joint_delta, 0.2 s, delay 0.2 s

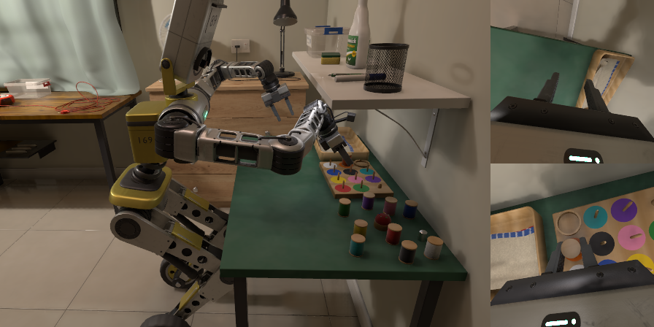R joints 83 14 -80 84 49 -85 69, 585 -21 761, 58 -1 -82, -2 -100 0, 29. L joints 134 76 -118 127 -91 78 -43, 408 294 830, 42 -3 -91, 90 -6 42, 49. Torso joints 175. Base. Camera 246 -1012 1212, -1 91 -42, 100 0 -3

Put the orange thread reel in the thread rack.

R500502500502501502495515 L500500500500501500500500 B500500500
